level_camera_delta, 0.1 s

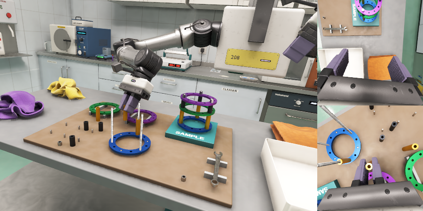R -84 235 600, -33 83 -45, -81 0 58, 13. L 353 22 532, -39 89 22, 51 1 86, 94. Camera 317, 3 34 94, 100 -8 0

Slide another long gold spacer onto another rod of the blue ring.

R500448499500500500496 L500500500
